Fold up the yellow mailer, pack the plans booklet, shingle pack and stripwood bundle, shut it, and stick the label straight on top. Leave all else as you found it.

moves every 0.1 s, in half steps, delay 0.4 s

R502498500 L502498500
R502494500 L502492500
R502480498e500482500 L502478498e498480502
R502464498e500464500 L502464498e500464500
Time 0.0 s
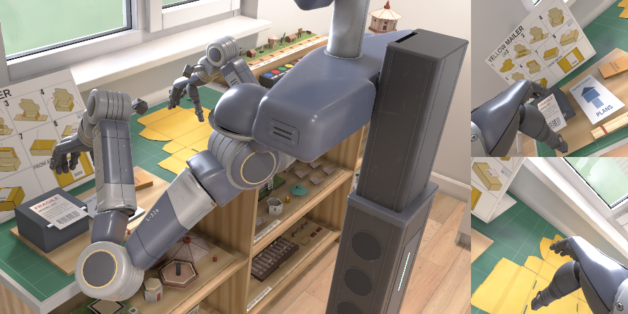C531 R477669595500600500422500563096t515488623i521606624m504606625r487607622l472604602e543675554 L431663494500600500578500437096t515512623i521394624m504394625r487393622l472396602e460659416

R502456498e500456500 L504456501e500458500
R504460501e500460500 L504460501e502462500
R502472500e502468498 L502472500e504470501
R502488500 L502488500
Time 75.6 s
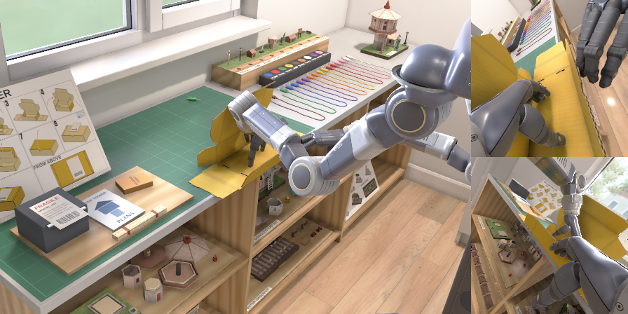C531 R565699585459591499409459499096t515490624i521604625m504604626r489601622l473602603e675678552 L530703596499600502467501406083t515502625i521403625m502403625r488403622l472403606e557664507

R478512516499510484500r497507499
R506506501499498504500r496507499 Lt500496501m501497501
R529502490500488520500r496508499 Lm501496500
R541510482500484529500 Lt499495500i500503500m501500500
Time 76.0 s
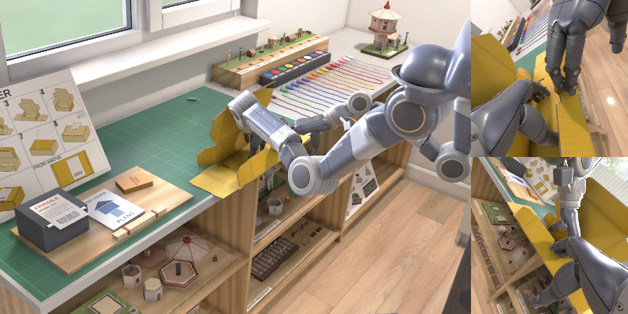C531 R557696590481598502402481510096t515490624i521604625m504604626r489601622l472603603e660680565 L530703596499600502467501406085t515502625i521403625m503400625r488403622l472403606e557664507

R544520476502484531500r498506499 Lt499490501i500506501m501502500
R542532474501488527500 Lt500484501i500508501m501504501
R538538475499494524500 Lt500487501i500505501
R531540478500498520500r500500499 Lt500490501i500503501m501503501
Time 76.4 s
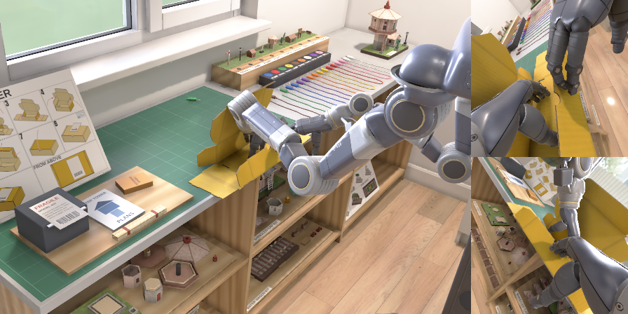C531 R563697588465594500406465502096t515490624i521604625m504604626r486606622l472603603e668680558 L530703596499600501467501406084t516502625i520405625m503400625r488403622l472403606e557663508

R522534482499500514500r501497500 Lt499493501i500501501
R512520492498500508500r502496501 Li500501500
R502508498500500502500r502496501
Lt500490501i500502500
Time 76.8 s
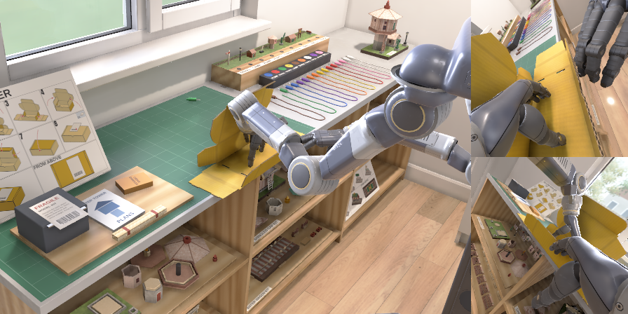C531 R569703583450587499413450498096t515490624i521604625m504604626r485609621l472603603e681675546 L530703596499600501467501406083t516502624i520407626m503400625r488403622l472403606e557663508

hold
R500500500 Lt499491501
Rt500502501i500498501m500497500r500498500l500498501 Lt499493501i501501500
R501490504499504496500 L506512491
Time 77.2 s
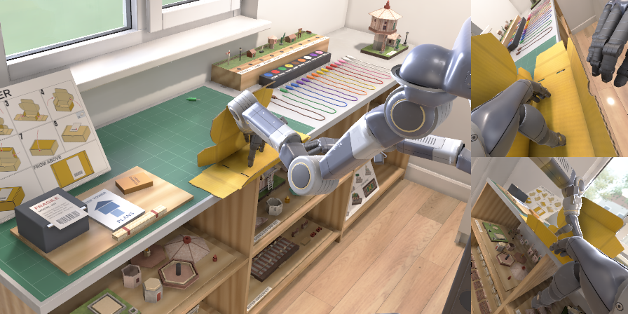C531 R570705581447585499415447498096t515490624i521604625m504604626r488604622l472603603e684674544 L530703597499600501467501406083t516503624i520407626m504401625r488403622l472403606e557663508

R502474509498510489500t500504501i500496501m500499500l500501499 L506486491
R504462509497514485500i500498501r500497500l500498501 L509464488498490498500t500496500i500499500
R509460508497516485500t500512502i500495501m500498500r500494500l500496502 L512446482500476500500t500503500i500497500m500501500r500499500l500499500
R511460506497516487500t500504500i500496500m500496500r500496500l500501500 L517446475500468500500t500508499i500494500m500498500r500497500l500498499
R509462508497514487500m500496500r500495500l500497502 L519450475500466500500i500497500m500499500r500499500l500499500
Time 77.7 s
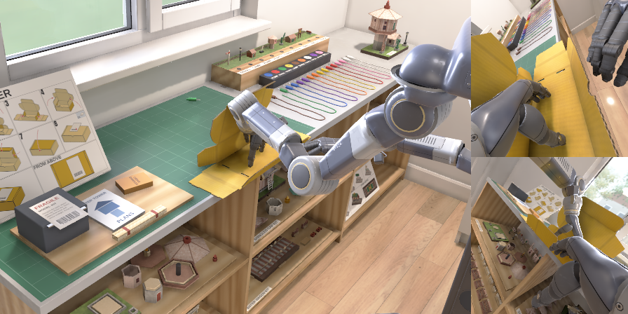C531 R571703583451587500413451502094t515492624i521601626m504601625r488602622l472601604e683674544 L530702596500600500467500406077t515497625i521408626m504402625r488403622l472403606e557664507

R504464511495514487500t500499499i500499499m500495500r500496500 L517462479500466500500t500506500i500496500m500497500r500497500l500497498
R503464513495514485500t500502499i500498499m500495500r500495500 L513472484498466500500
R504468519495512485500i500497500m500495500r500496500l500496502 L513480488496466499500t500503500i500497500m500497500r500497500l500497499
R501472527495510487500t500504500i500496500m500495500r500496500l500496502 L512486490494466499500i500498500r500498500l501500500
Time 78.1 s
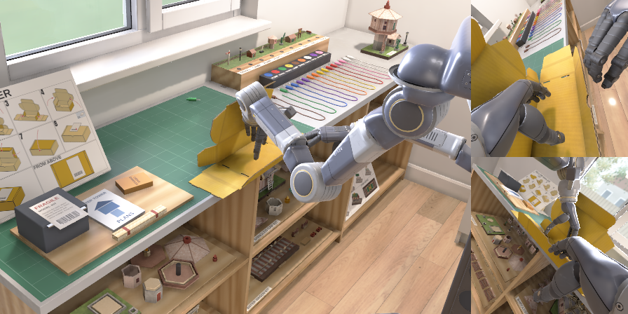C531 R573695584460591503409460512083t515500625i521596626m504599625r488598622l472601604e681675543 L533692592500600500485500401084t515501625i521403626m504402626r488402622l472403606e561668503

R496478538493508486500t500504500i500495500m500495500r500496500 L512490490494466499500
R492486547491506486500t500505500m500495500r500496500l500496502 L511492494496466499500t500502500i500499500m500498500r500498500l500499499
R490488555491504486500t500505500i500496500m500495500r500496500l500496501 L511496494496466499500m500499500l500498499
R490488555489502485500t500506500i500497500m500498500r500495500l501494501 L511498494495466497500i500499500m500498500l499497499
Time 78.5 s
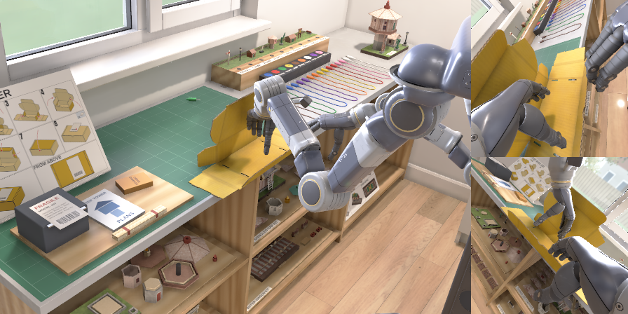C531 R573688588470596502407471522078t515501624i521594626m504593625r488592622l472596607e674678550 L536686589501600499512499401092t515507625i521399626m504399626r488399622l472400604e565670501

R490488555489502485500t501518499i500490500m500495499l500495501 L511496494495466497500
R490488557491504486500t500504500i500496500m500495500r500496500l500495500 L509496494494466499500t500501500i500498499r500499500l500499500
R489488555491504486500t500501500i500495500m500495500r500497500l500496500 L511498494494466499500
R489488555491504486500t499501500i500498500m500499500r500497500 L511498494496466499500
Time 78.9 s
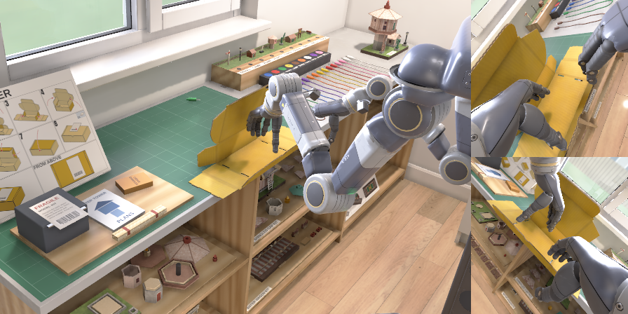C531 R572685599481598497405483528067t515506624i521588625m504587625r488587622l472590609e661680564 L538685587503600496538495407095t515509624i521399626m504398626r487397622l472399604e568671502

R492496539494502491500t500499500i500499500m500499500r500499500l500499500e473486550 L507520495496476499500
R495508513t500503500i500498500m500499500r500498500l500499500 L503552496
R498516500500500500500t500498500i500499500m500497500 L496564499500502500500
R496516497t500499500i500498500m500499500l500499500 L489562502502508500500
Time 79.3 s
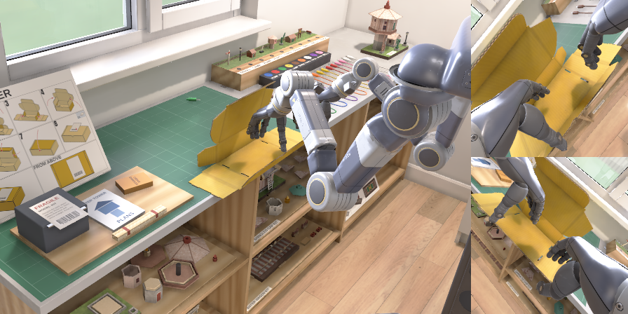C531 R570683612492599489405496531054t515513624i521582625m504582625r488583622l472584609e650678579 L540684586506600493561491421096t515510624i521397625m504397626r487396622l472398604e570671504

R496516499t500499500i500499500m500498500 L487550501500510500500
R496518499t500501500i500499500r500499500l500499500 L490538500500510500500
R496518499t500504500i500498500 L494532499500510500500
R496516499t500501500i500499500l500499500 L499528496500508500500
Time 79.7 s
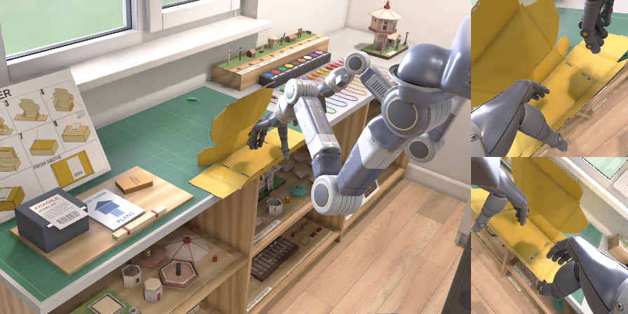C531 R569685615495599487405500532050t515515624i521580625m504581625r488581622l472582609e649677581 L540695586507599492565490425096t515510624i521397625m504397626r487396622l472399604e573674501

R496518499m500499500r500499500 L498530491498514498500t500497501m500498500
R494518501t500499500i500499500r499498500l500499500 L492528490496524497500m501497501
R493518503m500498500l500499500 L488526487495530495500t499496501
R495518503t500501500l500498500 L489524485493532494500m501495502e481496492
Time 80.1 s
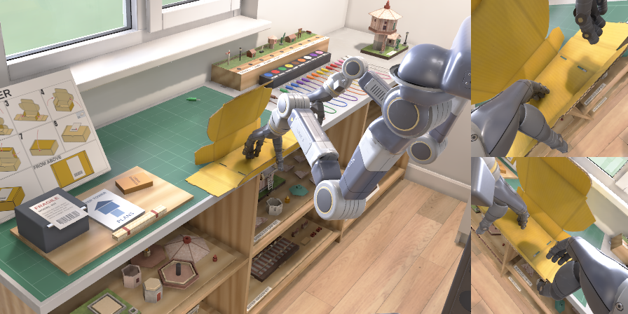C531 R568688615495599487405500532048t515516624i521578626m504579625r488580622l472582609e650678580 L538701587505600493559491420096t515512623i521397625m504398625r487396622l472399604e573674499

R496516501t500503500i500498500m500499500r500499500l500499500 L491524486491532494500m500493502
R496516501t500501500i500499500l500499500 L491524486491532494500m500492502
R496518501t500503500i500498500m500499500 L491524486491532494500m500491502
R496518501t499500500i500500499 L491524486489532494500t499500500
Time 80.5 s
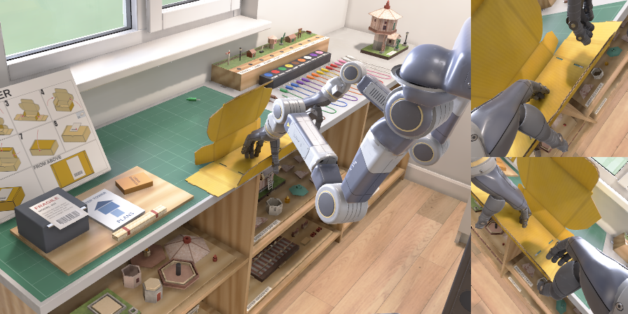C531 R567693616495599487405500532047t515516624i521577626m504578625r487578622l472580609e651678579 L535702585501600495541495409095t516509624i521397625m504400624r487396622l472399604e572675496

R496512501t499500500i500501500 L494524489489522494500m500491501
Rt500499500i500501500 Lt499501500m500491501
Lt498501500
hold
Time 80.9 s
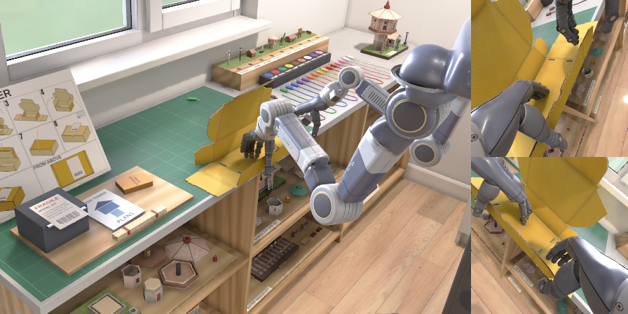C531 R566696616495599487405500532043t515518624i521576626m504577625r487577622l472579609e652678578 L533702584499600495522495403095t516508624i521397625m504399625r487396622l472399604e569673496

Rt500501500i500498500m500499500r500498500l500498500 Lm499491501
R491502506500502500500t500505500r500496500l500496500
R476504515500506500500t500501500i500499500r500499500l500498500
R460500526t500504500i500498500m500499500r500497500l500498500 L503526496489502496500m499490500
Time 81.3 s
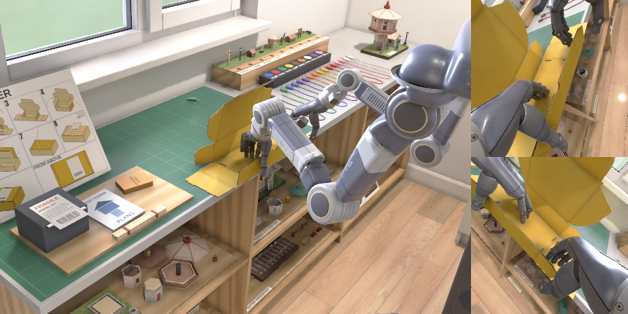C531 R566697616495599487405500532044t515517624i521577625m504576625r487577622l472579609e652678578 L532702583499600495516495401096t515510624i521397625m505397625r487396622l472399604e568673496

R446496534t501514497i500492499m500495499 L503526496
R434494521500498500500t500501500i500499500m499500500l500498500
R427494499500496500500t501509498i500496499m500499499r500496500l500496500 Lt500500499
R433496470502490498500t500495501i500502501m500500501r501500500l501500500 Lt501500500m499491500
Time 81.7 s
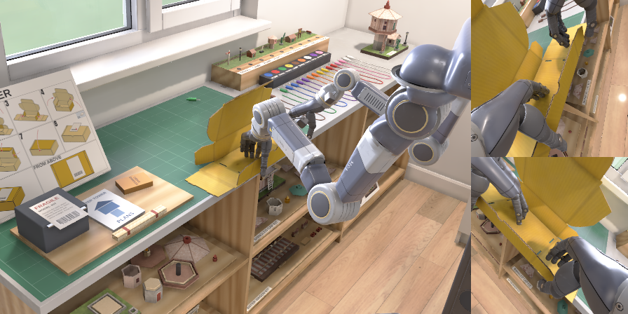C531 R561697619495599487406500534040t515520624i521575625m504575625r487575622l472576609e648677581 L532702583499600495515495401096t514510624i521397625m504397626r487396622l472399604e568673496

R448500446505484495500r500501500
R468504440508486489500t500495501l500502500 Lt501502500m499492500
R486506448511492486500i500501500 Lt500496501i500507502m500499500r500507500l500504502
R497502483505500495500t502499501 Lt500488502i499511502m500503500
